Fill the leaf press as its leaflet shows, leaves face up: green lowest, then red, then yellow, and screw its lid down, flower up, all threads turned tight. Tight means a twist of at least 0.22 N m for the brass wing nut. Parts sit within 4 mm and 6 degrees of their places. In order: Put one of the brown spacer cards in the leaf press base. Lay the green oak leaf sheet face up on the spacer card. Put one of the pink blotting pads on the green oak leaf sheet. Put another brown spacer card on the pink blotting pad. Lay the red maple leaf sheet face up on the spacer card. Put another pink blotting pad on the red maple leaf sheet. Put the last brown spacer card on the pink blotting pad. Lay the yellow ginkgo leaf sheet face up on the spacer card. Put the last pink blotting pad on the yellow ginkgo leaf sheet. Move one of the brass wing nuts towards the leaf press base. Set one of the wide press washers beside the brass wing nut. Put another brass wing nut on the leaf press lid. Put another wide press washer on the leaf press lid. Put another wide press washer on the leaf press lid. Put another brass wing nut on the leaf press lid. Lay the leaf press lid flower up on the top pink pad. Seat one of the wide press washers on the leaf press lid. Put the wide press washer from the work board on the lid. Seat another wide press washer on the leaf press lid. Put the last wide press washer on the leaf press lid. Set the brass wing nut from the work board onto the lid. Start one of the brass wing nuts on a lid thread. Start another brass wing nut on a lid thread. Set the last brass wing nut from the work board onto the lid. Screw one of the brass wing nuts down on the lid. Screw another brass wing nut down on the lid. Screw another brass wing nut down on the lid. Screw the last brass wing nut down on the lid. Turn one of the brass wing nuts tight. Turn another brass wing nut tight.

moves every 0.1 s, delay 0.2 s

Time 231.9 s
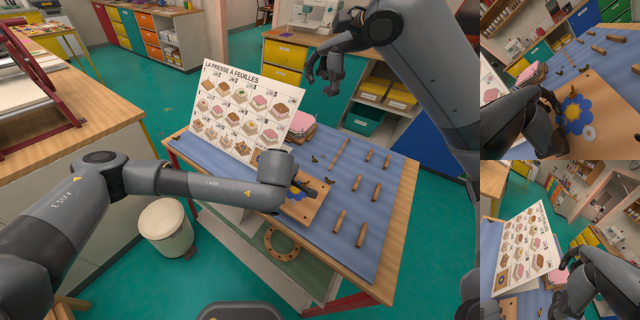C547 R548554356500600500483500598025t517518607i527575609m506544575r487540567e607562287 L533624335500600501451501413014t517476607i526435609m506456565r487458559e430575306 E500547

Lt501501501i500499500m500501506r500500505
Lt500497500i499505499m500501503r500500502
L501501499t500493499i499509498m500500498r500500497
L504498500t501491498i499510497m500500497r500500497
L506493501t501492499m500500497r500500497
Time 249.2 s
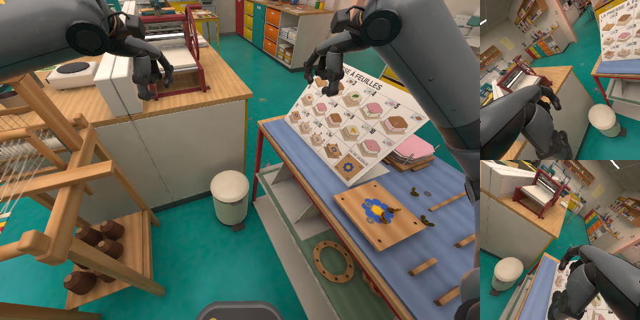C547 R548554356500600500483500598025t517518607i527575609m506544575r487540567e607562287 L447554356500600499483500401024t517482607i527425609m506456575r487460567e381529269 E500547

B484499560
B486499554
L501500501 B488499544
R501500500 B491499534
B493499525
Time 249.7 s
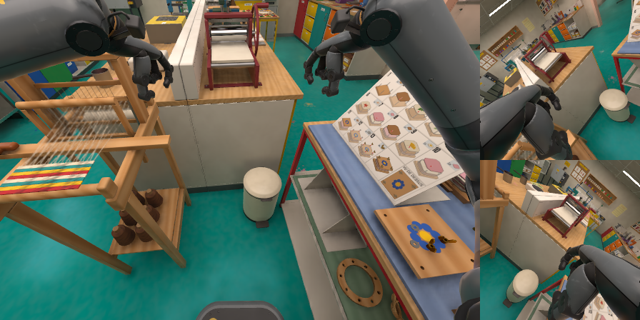C547 R548554356500600500483500598025t517518607i527575609m506544575r487540567e607562287 L447554356500600500483500401024t517482607i527425609m506456575r487460567e381530270 E500547

R502501500 L502500501 B496500514
R502501500 L502500501 B498500506
B497500505
B492500511
B486499519
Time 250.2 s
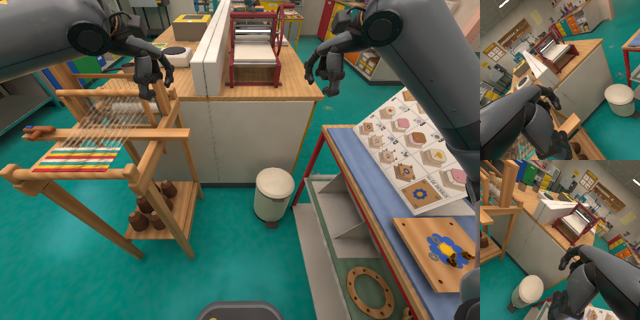C547 R548554356500600500483500599025t517518607i527575609m506544575r487540567e607562287 L448554356500600500483500401024t517482607i527425609m506456575r487460567e382530270 E500547

B481499526
L498498496 B477499531
R499499499 B472499536
B467498542
B463498548
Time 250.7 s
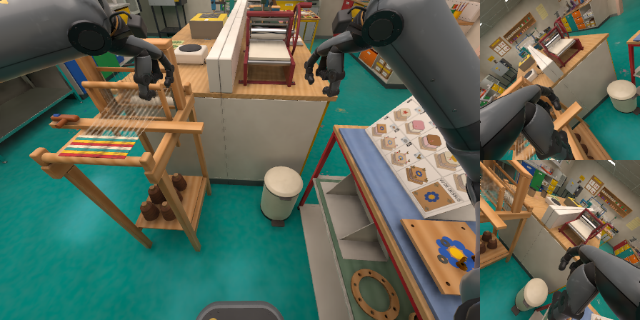C547 R548554356500600500483500598025t517518607i527575609m506544575r487540567e607562286 L448554356500600499483499401024t517482607i527425609m506456575r487460567e382530270 E500547

L499499498 B459498554
R499499498 B455497558
R499499499 B452497564
L500500499 B449497568
B446496571
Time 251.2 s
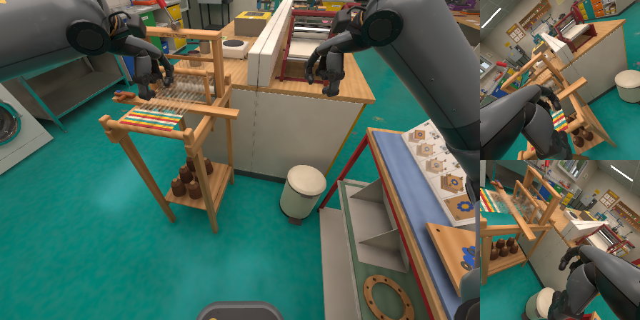C547 R548554356500600500483500598025t517518607i527575609m506544575r487540567e607562286 L448554356500600499483499401024t517482607i527425609m506456575r487460567e382529270 E500547

B444496575
B441495579
B440495579
L500499499 B439495580
R501500500500499500500 B438495581
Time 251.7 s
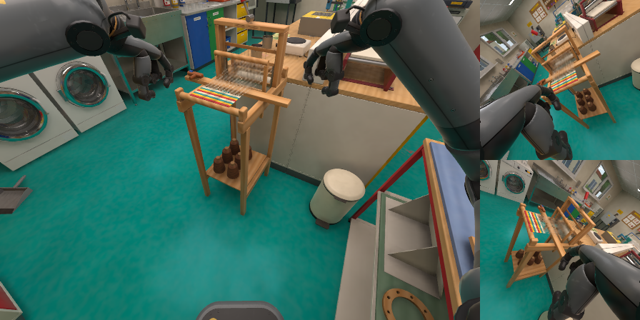C547 R547554356500600500483500598025t517518607i527575609m506544575r487540567e607562287 L448554356500600499483499401024t517482607i527425609m506456575r487460567e381530269 E500547

B437495584
B438494583
B439494582
B438494581
B439495578
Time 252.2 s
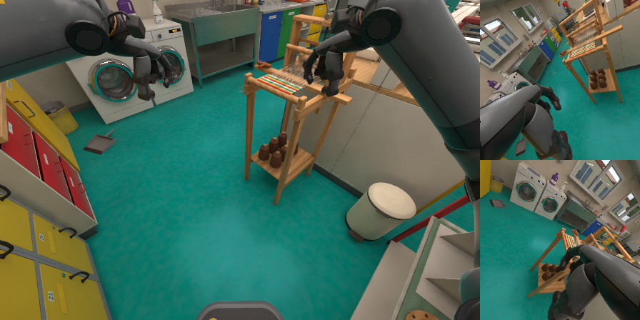C547 R547554357500600500482500598025t517518607i527575609m506544575r487540567e607562287 L447554356500600500483500401024t517482607i527425609m506456575r487460567e382530270 E500547

B441495576
B443495574
B447496569
B449496564
R502501501 B452496561
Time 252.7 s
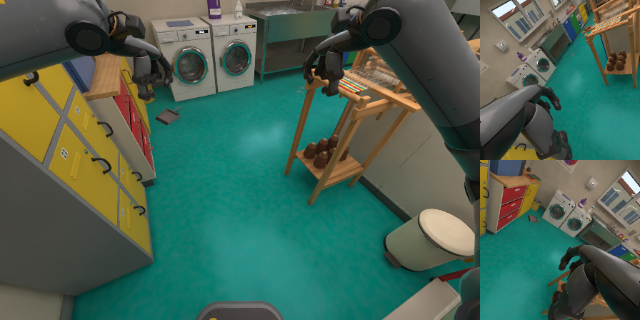C547 R547554357500600500482500598025t517518607i527575609m506544575r487540567e607562287 L447554356500600500483500401024t517482607i527425609m506456575r487460567e381530270 E500547

L502500500 B455497557
R501500500 B459497550
B463498544
R502501501 L502500501 B467498539
B471499532
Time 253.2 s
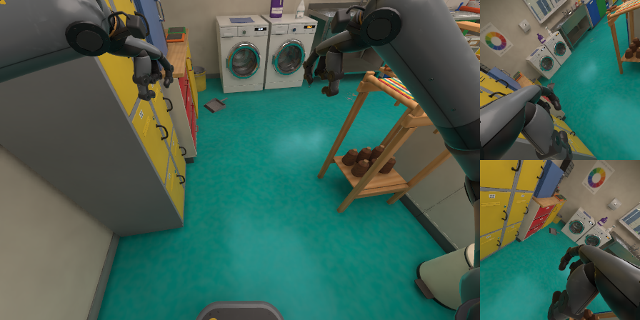C547 R548554357500600500482500598025t517518607i527575609m506544575r487540567e607562287 L448554356500600500483500401024t517482607i527425609m506456575r487460567e382530270 E500547

B476499526
R501500500500501500500 B481499520
L501500502 B486499515
R502501501 B491500510
hold
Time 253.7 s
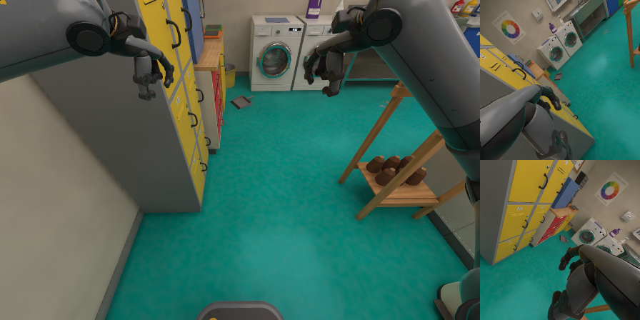C547 R548554356500600500482500598025t517518607i527575609m506544575r487540567e607562287 L448554356500600500483500401024t517482607i527425609m506456575r487460567e381530270 E500547

hold
L501501501
hold
hold
hold
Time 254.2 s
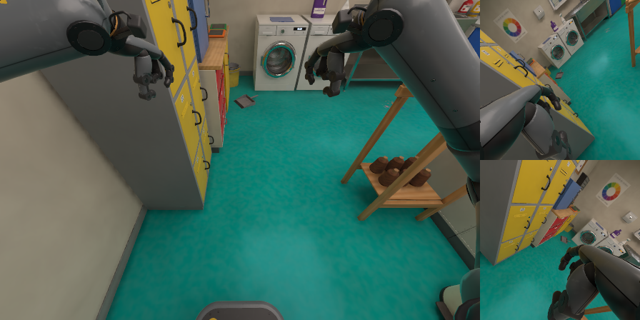C547 R548554356500600500483500598025t517518607i527575609m506544575r487540567e607562286 L448554356500600500483500401024t517482607i527425609m506456575r487460567e381530270 E500547

hold
hold
hold
hold
hold
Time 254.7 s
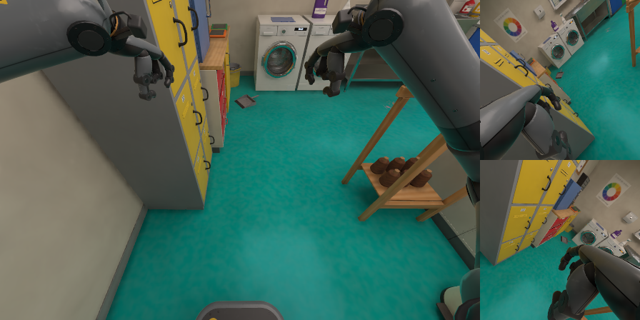C547 R548554356500600500483500598025t517518607i527575609m506544575r487540567e607562286 L448554356500600500483500401024t517482607i527425609m506456575r487460567e381530270 E500547

B497500497
B490500491
B480500482
B471501472
R502498495 L502497496 B463502462
